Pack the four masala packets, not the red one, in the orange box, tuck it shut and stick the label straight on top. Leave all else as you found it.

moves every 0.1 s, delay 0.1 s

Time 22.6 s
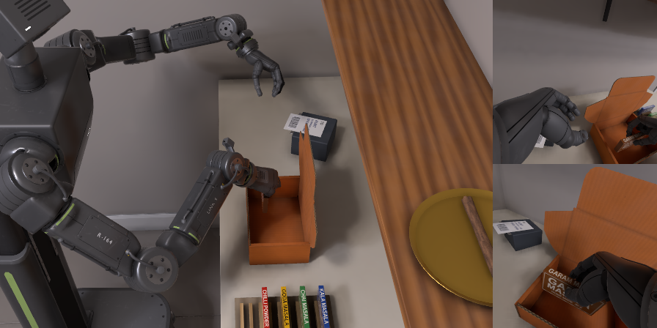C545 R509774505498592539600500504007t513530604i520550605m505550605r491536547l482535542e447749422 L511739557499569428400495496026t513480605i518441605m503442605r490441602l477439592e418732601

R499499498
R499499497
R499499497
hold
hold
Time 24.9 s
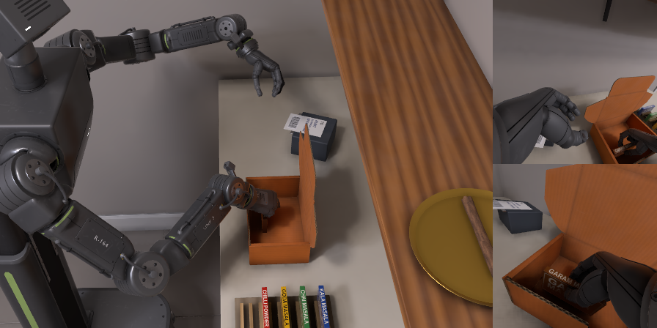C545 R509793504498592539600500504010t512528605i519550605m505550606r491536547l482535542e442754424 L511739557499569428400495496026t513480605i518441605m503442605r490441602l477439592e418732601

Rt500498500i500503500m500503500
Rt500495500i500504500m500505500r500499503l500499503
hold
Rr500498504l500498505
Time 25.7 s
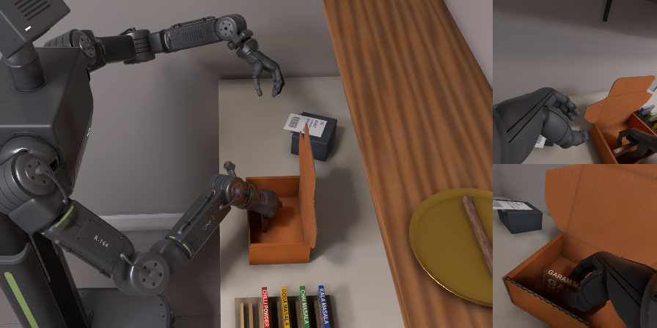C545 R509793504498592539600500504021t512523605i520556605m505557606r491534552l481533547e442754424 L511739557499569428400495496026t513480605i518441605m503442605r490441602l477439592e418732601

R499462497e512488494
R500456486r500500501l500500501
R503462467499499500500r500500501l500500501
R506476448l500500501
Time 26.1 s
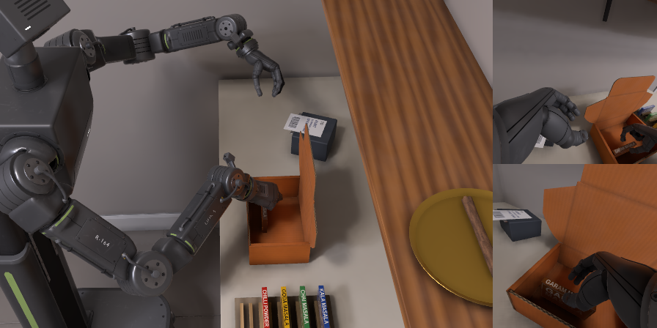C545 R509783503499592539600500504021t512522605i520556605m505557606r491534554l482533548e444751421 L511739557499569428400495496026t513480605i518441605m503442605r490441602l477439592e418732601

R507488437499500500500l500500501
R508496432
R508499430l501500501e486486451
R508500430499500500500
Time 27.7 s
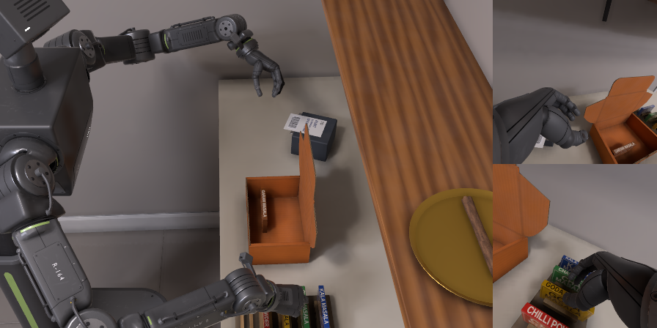C545 R520782424498593537600500504021t512522605i520556605m505557606r491534555l482533550e428735377 L511739556499569428400495496026t513480605i518441605m503442605r490441602l477439592e418732601

hold
hold
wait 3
R499499502
hold
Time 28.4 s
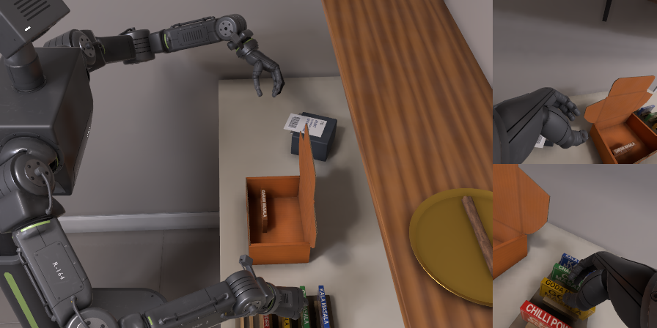C545 R520783424498593536600500504021t512522605i520556605m505557606r491534555l482533550e428734377 L511739556499569428400495496026t513480605i518441605m503442605r490441602l477439592e418732601

hold
hold
hold
R498505500
R498511500500501499500
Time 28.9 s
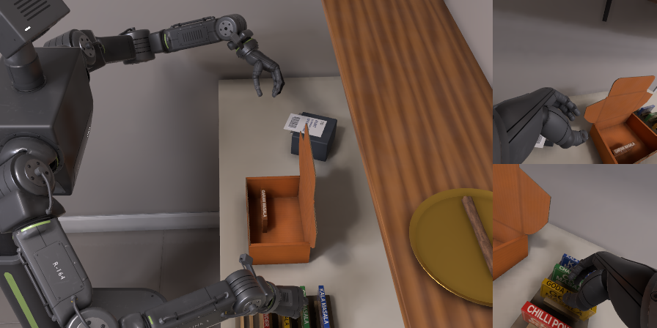C545 R520783425498593536600500504021t512522605i520556605m505557606r491534555l482533550e429734377 L511739556499569428400495496026t513480605i518441605m503442605r490441602l477439592e418732601

R498516500
R499518500
R499517500
R499514500
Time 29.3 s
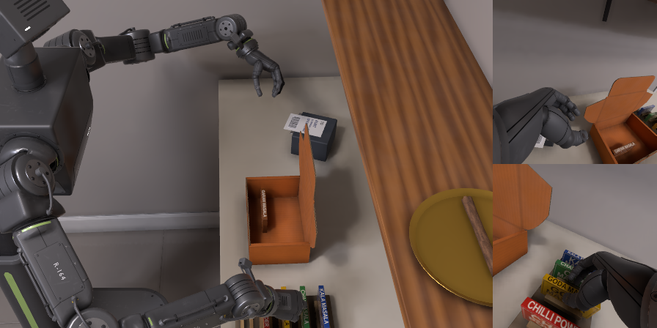C545 R520788425499593536600500503021t512522605i520556605m505557606r491534555l482533550e428736378 L511739556499569428400495496026t513480605i518441605m503442605r490441602l477439592e418732601

R498509500
hold
hold
hold
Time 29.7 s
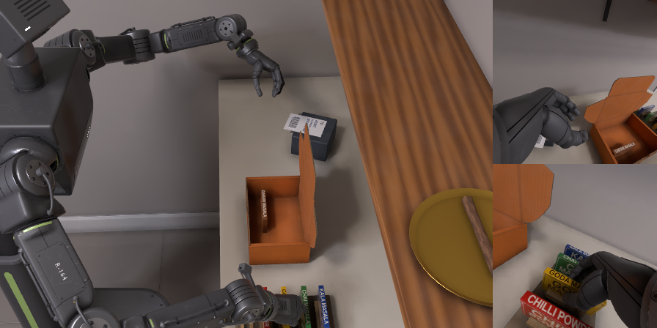C545 R519792425499593536600500503021t512522605i520556605m505557606r491534555l482533550e428738379 L511739556499569428400495496026t513480605i518441605m503442605r490441602l477439592e418732601

Rt500504500i500498500m500496500
Rt500506500i500495500m500494500
Rm500494500
Rt500505500i500495500m500494500
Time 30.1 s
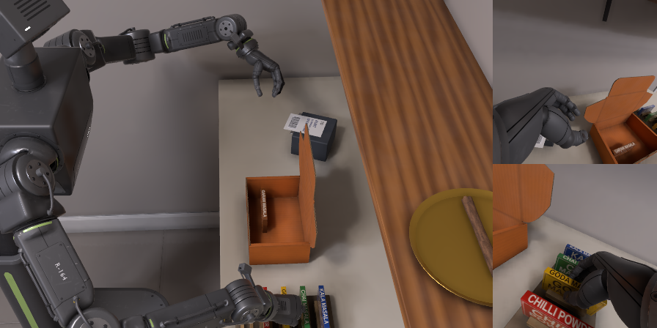C545 R519792425499593536600499503014t512527605i520553605m505552606r491534555l482533550e428738379 L511739556499569428400495496026t513480605i518441605m503442605r490441602l477439592e418732601

Rt500505500i500495500m500494500
Rt500500499i500495500m500499499
Rt500504499i499499500m500497499
Rt501509497i499498499m500496498r500500499l500500499
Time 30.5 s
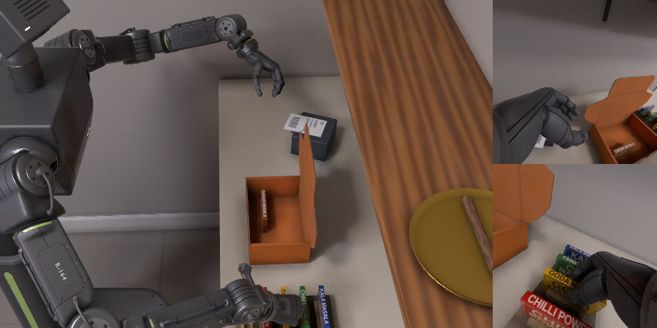C545 R519791425499593536600499503010t512527605i521549606m505550606r491534555l482533550e428738379 L511739556499569428400495496026t513480605i518441605m503442605r490441602l477439592e418732601

Rt502514496i499497498m500494497r500500497l500500498
Rt502515496i499495498m500493497
R499498500t501514496l501500498
R499493500t501513496i499494498r500500498l501500498
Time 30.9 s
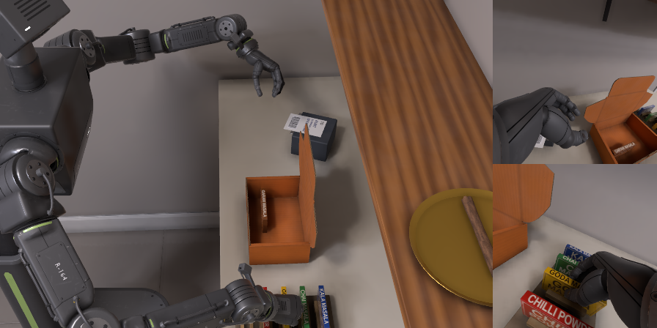C545 R519792425499593536600499503007t513530605i520550605m506549606r492534553l482533548e428738379 L511739556499569428400495496026t513480605i518441605m503442605r490441602l477439592e418732601

R499485500r500500498
R499472500
R499460501m499492496r500500498l500500498
R498449507
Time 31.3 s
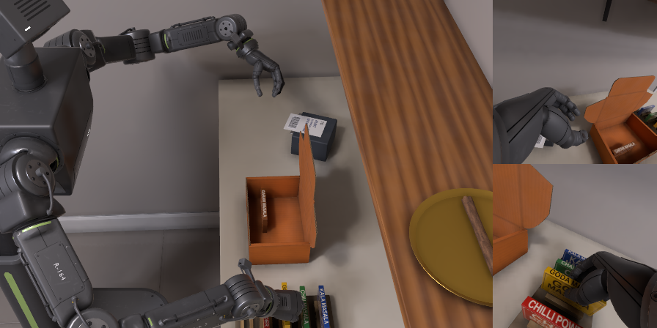C545 R520786425500593536600499503007t513530605i520550605m506550606r492534551l483533546e428736378 L511739556499569428400495496026t513480605i518441605m503442605r490441602l477439592e418732601

R497446517
R496457534r500501498l500501499
R495474550
R494489562
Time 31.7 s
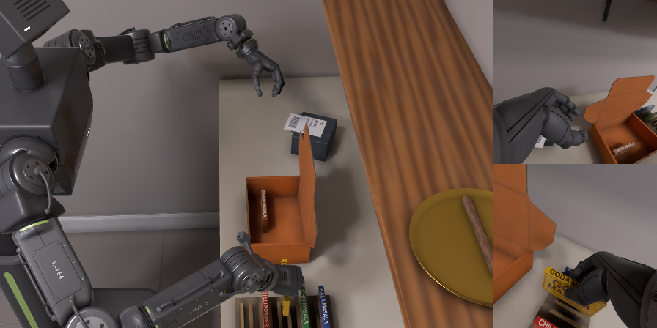C545 R519770432500593536600499503007t513530605i520550605m505549606r492534549l482534544e430732376 L511739556499569428400495496026t513480605i518441605m503442605r490441602l477439592e418732601

R494495566e524514530
R494498568r500501499l500501499e525514534
R493498568500499500500
R493498568
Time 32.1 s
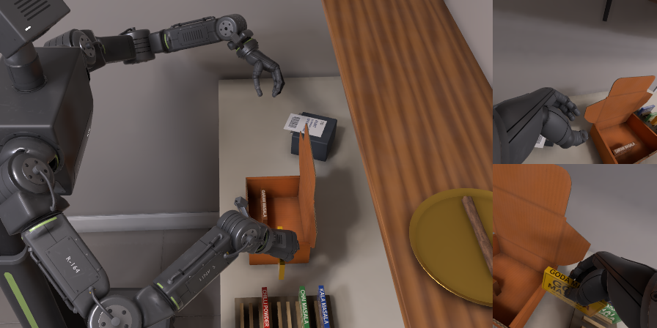C545 R517768454499593536600500503007t513530605i520550605m505549606r492535548l482535543e437736385 L511739556499569428400495496026t513480605i518441605m503442605r490441602l477439592e418732601

R493499567
R493502566
R494505561
R495511543
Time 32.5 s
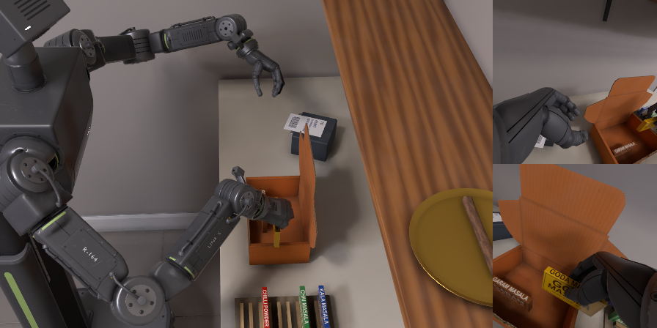C545 R515769477499593536600500504007t513530605i520550605m505549606r492536548l482535543e444741400 L511739557499569428400495496026t513480605i518441605m503442605r490441602l477439592e418732601

R497516522
R497514507
hold
hold
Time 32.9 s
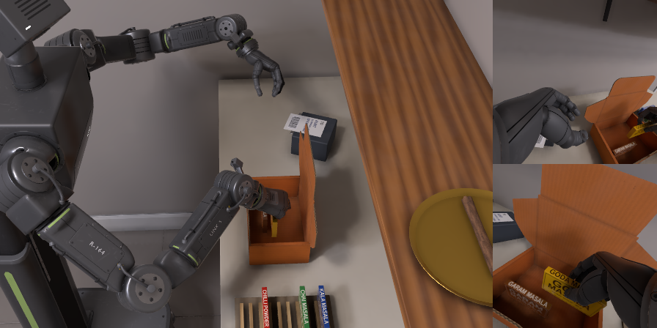C545 R514774486499593536600500504007t513530605i520550605m505549606r492536548l482535543e446745408 L511739557499569428400495496026t513480605i518441605m503442605r490441602l477439592e418732601

R499500499
hold
hold
hold
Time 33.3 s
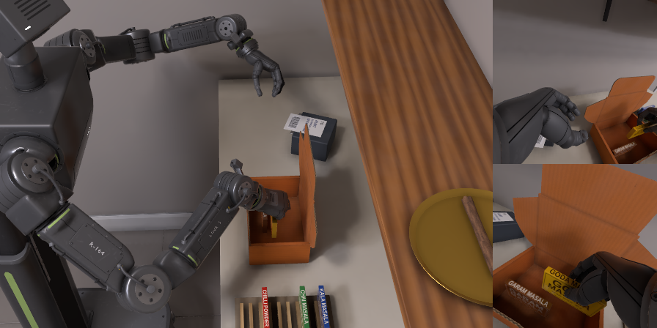C545 R514774486499593536600500504007t513530605i520550605m505549606r492536548l482535543e446745408 L511739557499569428400495496026t513480605i518441605m503442605r490441602l477439592e418732601

R499499498
R499499497
hold
hold
hold
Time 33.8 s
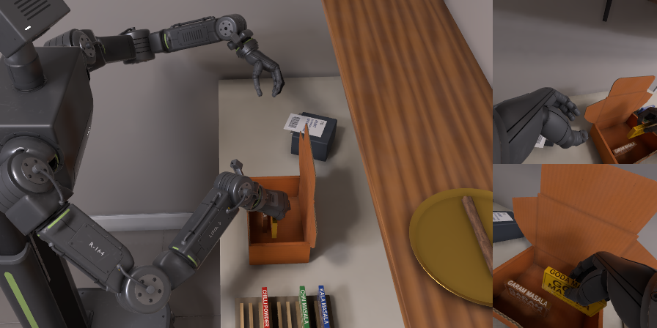C545 R514774485499593536600500504007t513530605i520550605m505549606r492536548l482535543e446745408 L511739557499569428400495496026t513480605i518441605m503442605r490441602l477439592e418732601

R499507498
R499516497e498503499
R499529497e495507501
R499537498e493509503
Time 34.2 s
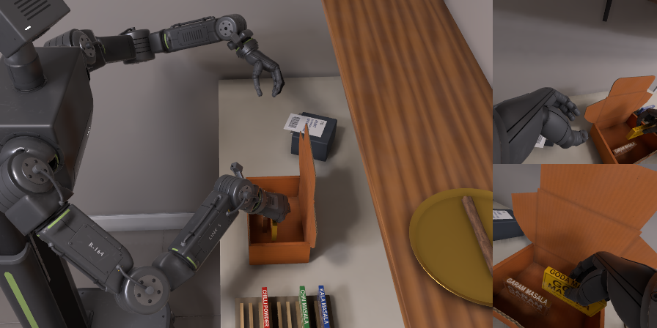C545 R514777485499593536600500504007t513530605i520550605m505549606r492536548l482535543e445746408 L511739557499569428400495496026t513480605i518441605m503442605r490441602l477439592e418732601

R498539499
R498534499
R498525499
R499516499
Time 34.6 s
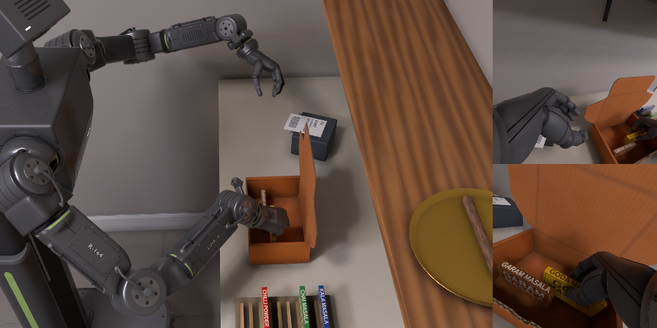C545 R514790485499593536600500504007t513530605i520550605m505549606r492536548l482535543e443749409 L511739557499569428400495496026t513480605i518441605m503442605r490441602l477439592e418732601

hold
Rt500512495m500493497
hold
R499499499
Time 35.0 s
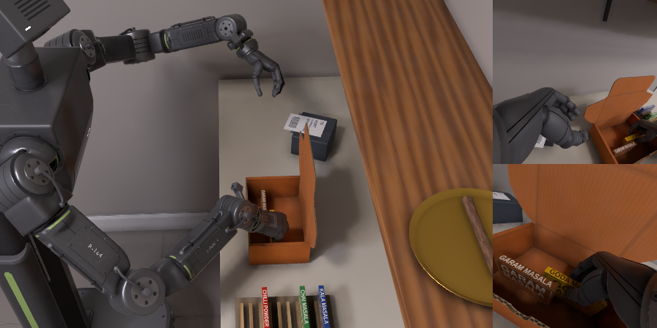C545 R514793485499593536600500504007t513530605i520550605m505549606r492536548l482535543e442750410 L511739557499569428400495496026t513480605i518441605m503442605r490441602l477439592e418732601

hold
hold
Rt500507498i500497499m499497499
Rt500500501i500501500m500499500
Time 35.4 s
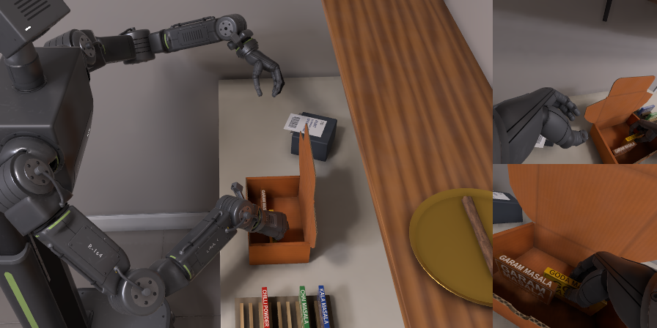C545 R514793485499593536600500504007t512529604i520549605m506549606r492536548l482535543e442750410 L511739557499569428400495496026t513480605i518441605m503442605r490441602l477439592e418732601

Rt500499500m500501500
Rt500499500i500502500m500502500
Rt500499499i500502500m500502499
Rt500498500i500503500m500503500
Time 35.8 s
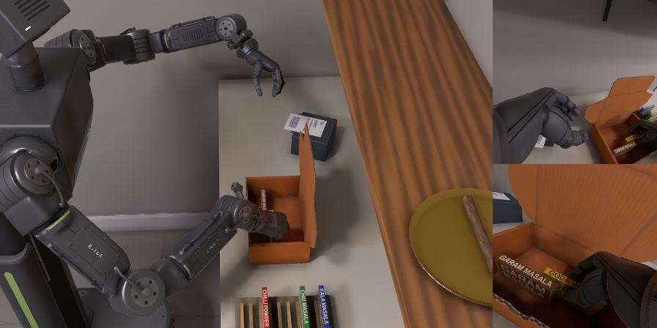C545 R514793485499593536600500504012t512527605i520551605m506551606r492536548l482535543e442750410 L511739557499569428400495496026t513480605i518441605m503442605r490441602l477439592e418732601

Rt500495500i500505500m500506500r500500501l500500501
Rm500505500r500497503l500498504
Rr500499505l500499503
hold
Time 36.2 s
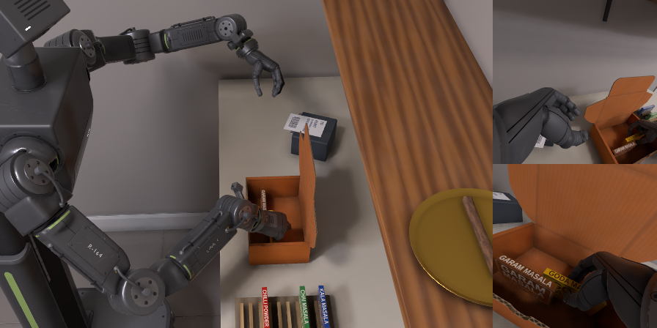C545 R514793485499593536600500504021t512523605i520556605m506557606r492534550l482534545e442750410 L511739557499569428400495496026t513480605i518441605m503442605r490441602l477439592e418732601

R499497499r500499503l501499503
R499492499r500500502
R499480499t501500500r500500502l500499503
R499465498m500499500
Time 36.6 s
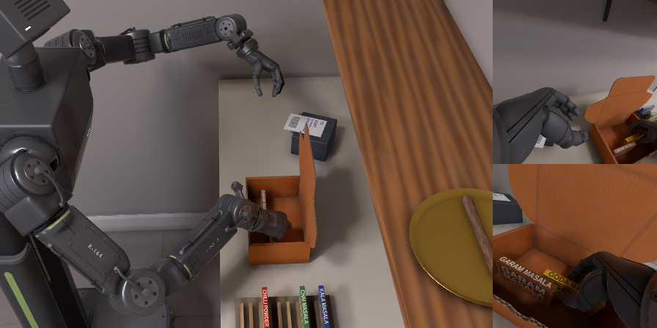C545 R514791485499593536600500504022t512522605i520556605m506557606r492534554l482533549e442750410 L511739557499569428400495496026t513480605i518441605m503442605r490441602l477439592e418732601

R501458489r500500501l500500501
R503461472r500500501
R506472455
R508484443500500501500e493481461
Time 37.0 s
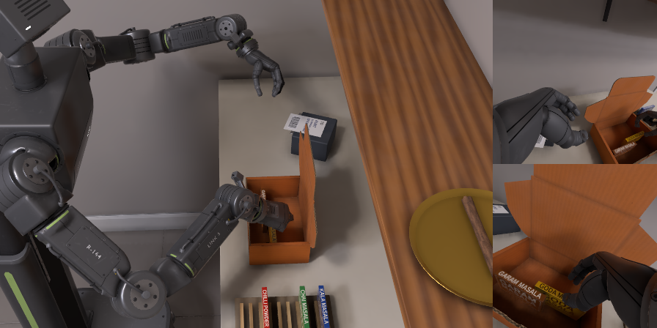C545 R515779480499593536600499504022t513522605i520556605m506556606r492534555l482532550e443746406 L511739557499569428400495496026t513480605i518441605m503442605r490441602l477439592e418732601

R509492437
R509496434499500500500
R510497434
R510498434
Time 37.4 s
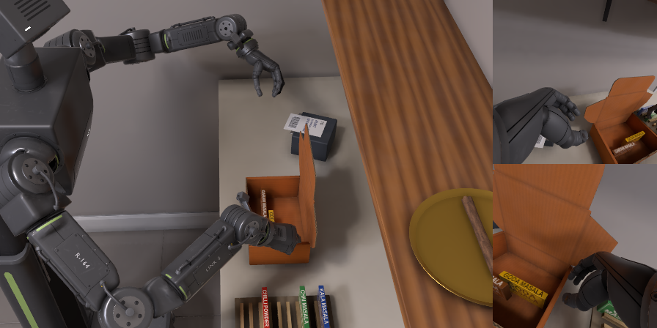C545 R519776459499593536600500504022t513522605i520556605m506556606r492534555l482532550e440740393 L511739556499569428400495496026t513480605i518441605m503442605r490441602l477439592e418732601

R513499435
R518501437
R522505442
R524510449
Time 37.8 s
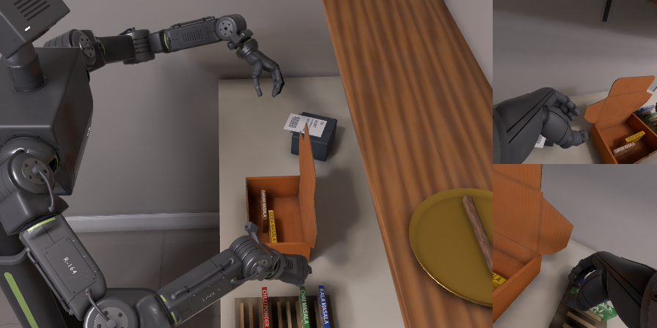C545 R524776437499594535600500504022t513522605i520556605m506556606r492534555l482532550e436735383 L511739556499569428400495496026t513480605i518441605m503442605r490441602l477439592e418732601

R520515461
R512517477499501500500
R504515491
R500510498
